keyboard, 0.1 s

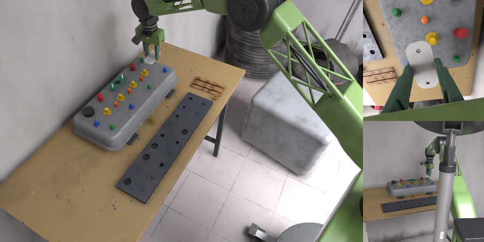R -126 765 986, 0 100 0, -91 0 41, 40. Camera 933, 0 77 63, 100 0 0

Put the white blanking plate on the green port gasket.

> a22 f2 s12 e1 x10
